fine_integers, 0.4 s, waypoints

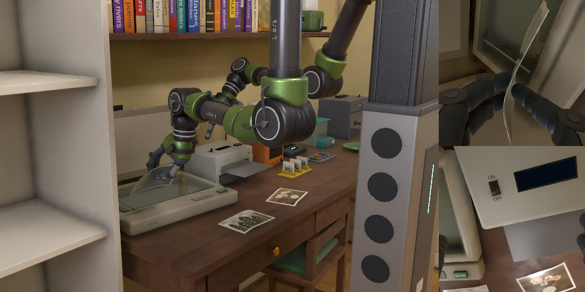R 593 -227 187, 6 5 -100, -15 -99 -6, 126, tips 0 -75 146, 12 74 147, -12 74 147. L 502 182 157, 69 10 -71, -71 -4 -70, 0, tips 0 8 147, 12 -8 148, -12 -8 148. Camera -445 1027 546, 63 -74 -24, -76 -64 0
59250,-22692,18694,-30793,2412,-932,12610,0,-7484,14560,1152,7361,14675,-1152,7361,14675,50203,18244,15748,-18093,16711,-6316,0,0,822,14687,1151,-785,14788,-1152,-773,14792

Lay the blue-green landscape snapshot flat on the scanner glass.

59235,-22692,18671,-30794,2404,-943,12610,0,-7483,14560,1151,7360,14675,-1152,7360,14675,59263,17329,12048,-17931,17883,-6876,58,0,199,14434,1151,-379,14647,-1152,-339,14631
